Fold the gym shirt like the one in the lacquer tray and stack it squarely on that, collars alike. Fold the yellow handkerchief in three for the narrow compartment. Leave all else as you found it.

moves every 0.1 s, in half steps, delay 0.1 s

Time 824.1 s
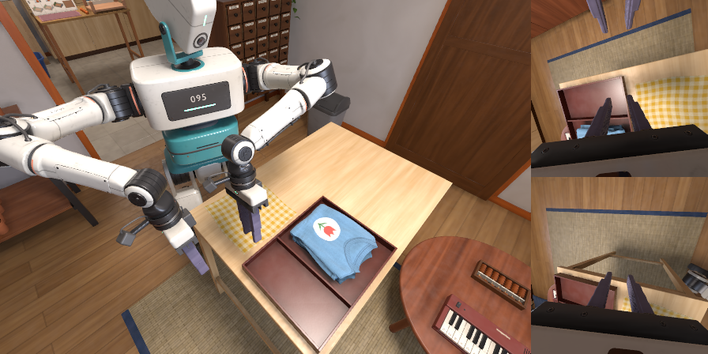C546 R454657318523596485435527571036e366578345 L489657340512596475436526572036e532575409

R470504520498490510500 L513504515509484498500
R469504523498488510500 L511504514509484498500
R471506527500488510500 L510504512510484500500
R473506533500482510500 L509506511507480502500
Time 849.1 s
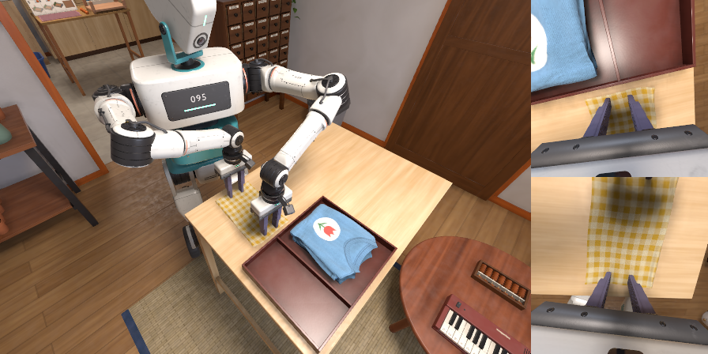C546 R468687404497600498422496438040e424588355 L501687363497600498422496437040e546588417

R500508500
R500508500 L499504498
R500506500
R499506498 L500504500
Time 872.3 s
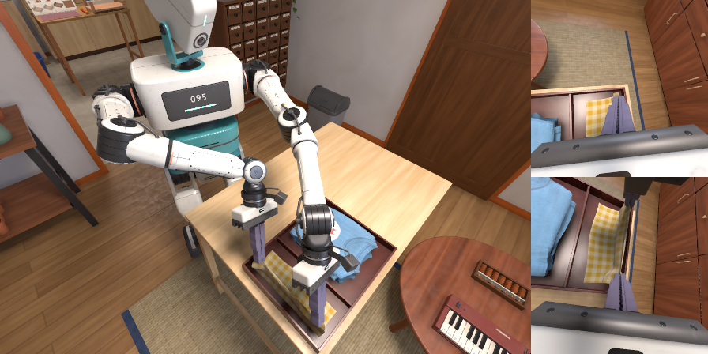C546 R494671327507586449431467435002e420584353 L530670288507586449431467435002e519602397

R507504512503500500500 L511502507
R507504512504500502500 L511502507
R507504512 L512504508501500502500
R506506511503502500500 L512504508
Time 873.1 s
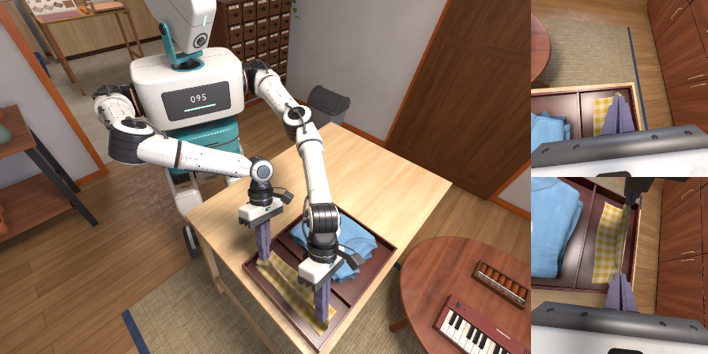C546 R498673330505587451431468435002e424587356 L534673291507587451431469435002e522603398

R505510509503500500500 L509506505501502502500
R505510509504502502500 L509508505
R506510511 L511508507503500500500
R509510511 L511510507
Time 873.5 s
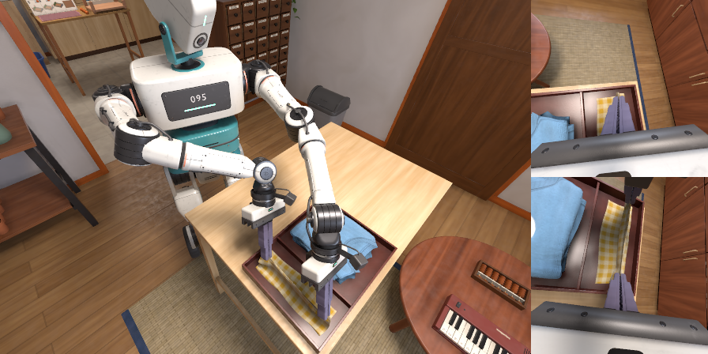C546 R499675332504588453431469435002e426589356 L535674293505588453431469435002e522604398

R506512511504500502500 L509510505
R506512511 L514510507501500502500
R507514512 L511512507
R507514512503502500500 L508512506503502500500
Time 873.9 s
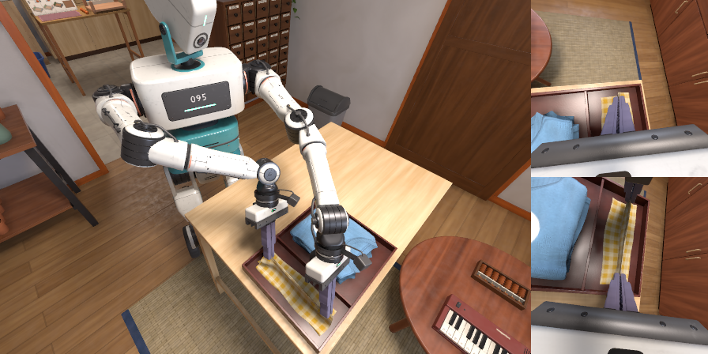C546 R501677333504589454431469435002e428591358 L537677295504589454431469434002e523605399

R508514509504502502500 L511512507
R506514511 L509512505502500499500
R506512511503500500500 L511512507
R506512511 L508510506502500499500
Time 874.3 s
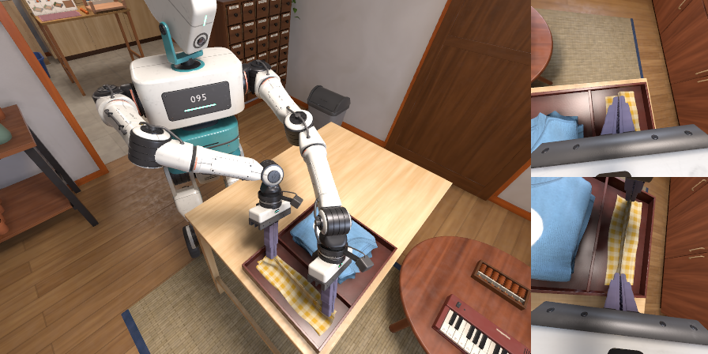C546 R503680335503590456430470435002e430593359 L539680296504590456430471434002e523607399

R508512509503502500500 L509510505
R505510509 L507510505501500502500
R505510509503500500500 L507510505
R505510509503500500500 L507508505502500499500
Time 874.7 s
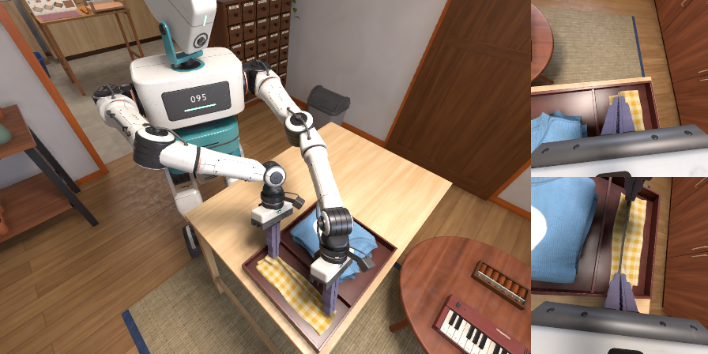C546 R504682336503590457430471435002e432595360 L540682298503590457430471434002e523608399

R505510509503500500500 L509508505
R504510507503500500500 L508508504
R504508507 L507508505500500500500
R502506506
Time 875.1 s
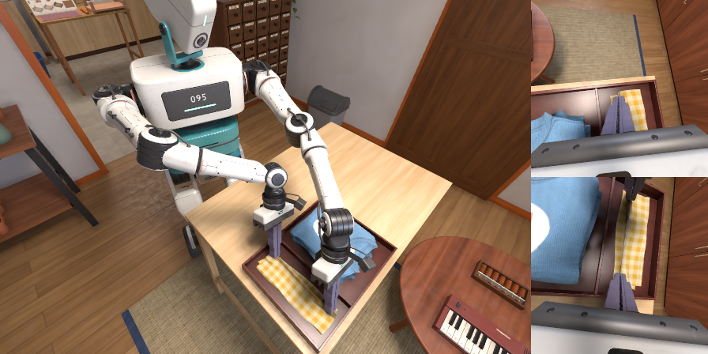C546 R506684337503591458430472434002e433597361 L542684299503591458430472434002e524609400

hold
hold
hold
R503500503 L504498502502500499500
R504498505502500499516 L505498503503502500516
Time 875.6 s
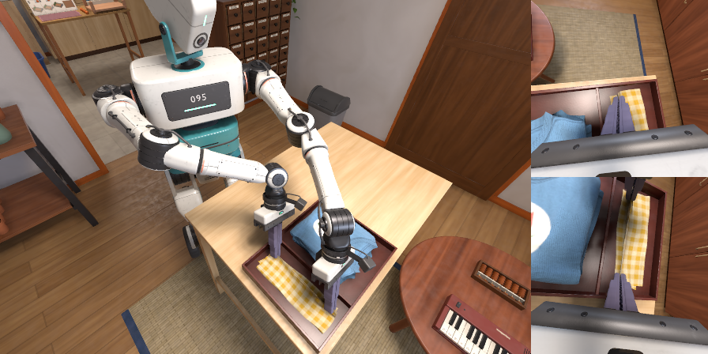C546 R506684338503591458430472434002e434597362 L542684299504591458430472434002e524609400

R504498505 L503496503
R501496502500500500528 L500496500502500499528
hold
R500498500 L497498500500500500500
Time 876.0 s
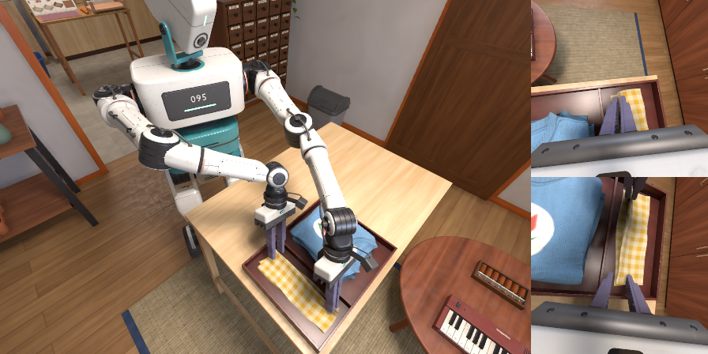C546 R507683338503591459430473434030e434597362 L542683300504591459430473434027e522609399

hold
hold
R500498500
L500500500
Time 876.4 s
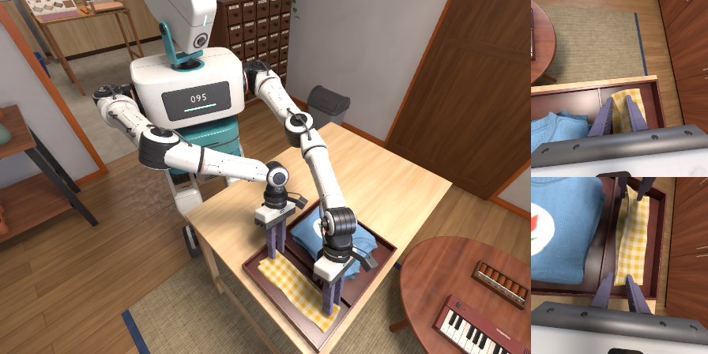C546 R507683338503591459430473434030e434596362 L543683300503591459430473434030e523608399

hold
R500498500 L501498502
R501494502 L500494503
R501490504502500499500 L500490503
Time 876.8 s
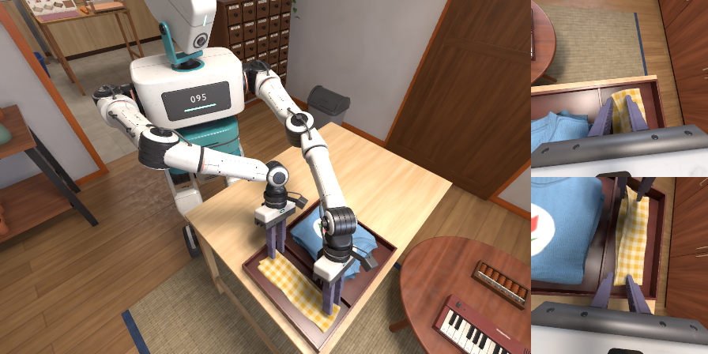C546 R507682338503591459430473434030e434596362 L542682300503591459430473434030e524608400

R501486507 L501486504502500499500
R498482507503500497500 L501482507503500497500
R498476510 L499476508503500497500
R498474510503500497500 L500474510503500497500
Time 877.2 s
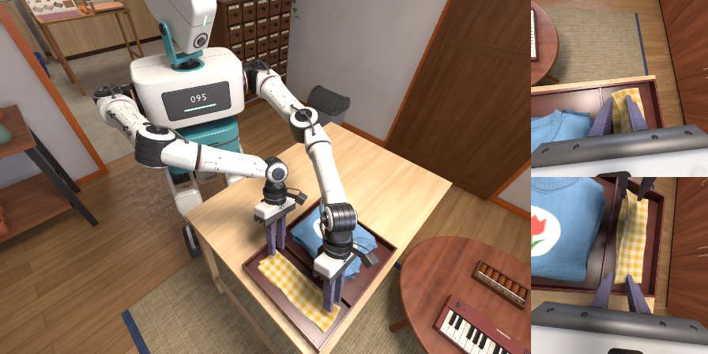C546 R506678340505592460430475433030e432593361 L543678301505592461429475434030e527604401

R496472508503502497500 L498472510503500497500
R494472508502502496500 L495472509503500497500
R490472513505500496500 L492472509505500496500
R487470513507500496500 L491472510505500496500
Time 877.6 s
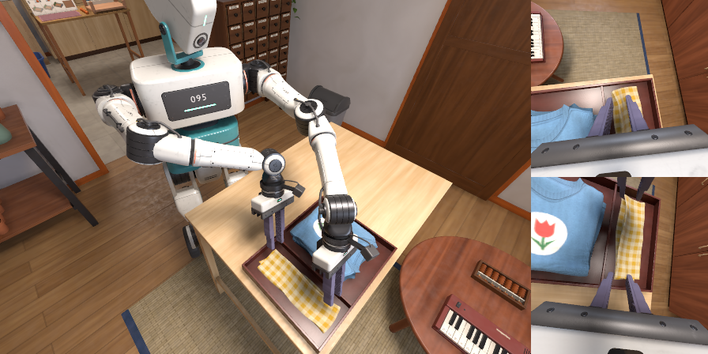C546 R505672342507592463429479433030e429589358 L542672303507593463429479433030e530599402

R484470516507500496500 L486468511507500496500
R484470516506500498500 L489470515507500496500
R491480510 L492480509
hold
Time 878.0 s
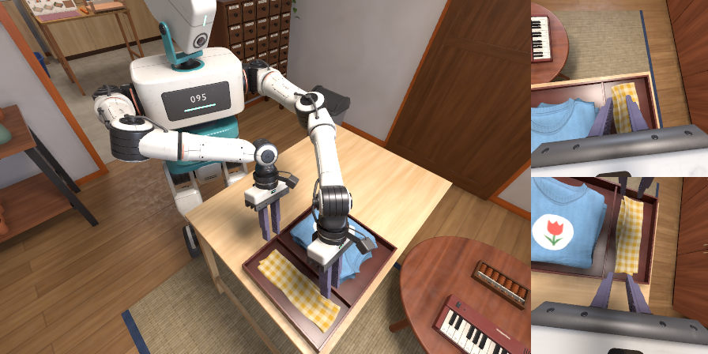C546 R502666345509594466428483432030e424585356 L539666306510594466428483432030e530594403

hold
hold
R488496507504500499540 L488512489499500498500
R476490515507500496540 L476522478497500497500
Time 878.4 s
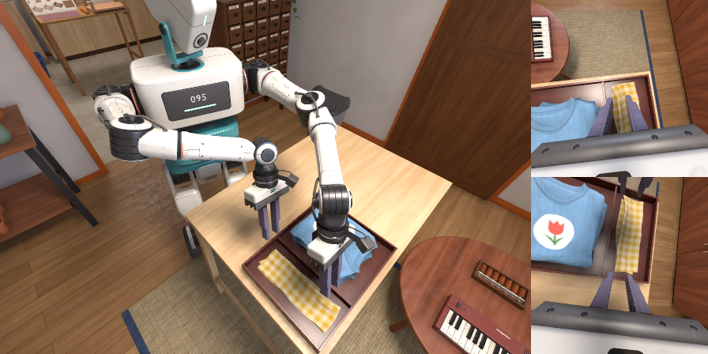C546 R501666346509594468428484432030e423585355 L539667305510594466428483432030e529595402

R470488514507502496540e466480484 L474526475496500495500
R469490516509502498540 L481526480495500497500
R472490516509500498540 L487526485495500497500
R472488516509500498540 L490524488495500497500
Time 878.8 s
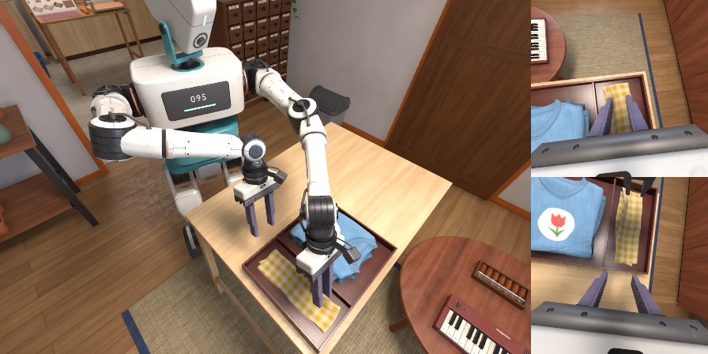C546 R495663350512596473427490432074e416581351 L534673300512592463428483433030e524599399

R470488514509500498540 L492524494
R469488513509500498534 L497524497
R471490511510500500500 L499526498
R469490510510502500500 L499526498
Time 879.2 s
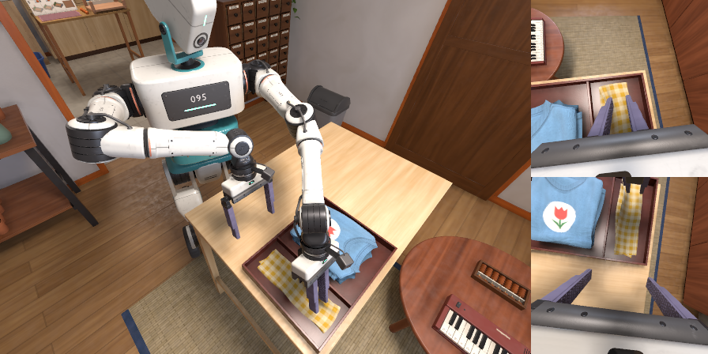C546 R488661353513597480427496431128e408580348 L533678299513592462428483433030e523602399

R469490510509502498500 L499520498
R468490511509500498500 L499514498
R466490510506500501500 L501510502
R464490507505500503500 L503508503
